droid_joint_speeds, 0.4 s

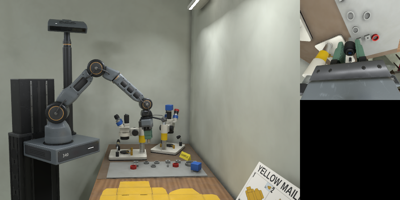R joints -45 35 97 -3 43 21, 417 348 961, 9 4 -100, 44 -90 0, 28. Torso joints 546. Base. Camera 1295 -915 1306, -56 82 -9, 82 57 1

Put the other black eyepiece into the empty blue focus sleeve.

[-0.33, -0.98, 0.90, -0.24, -0.24, 0.29, 1.00, 0.000, 0.000, 0.000, 0.000]
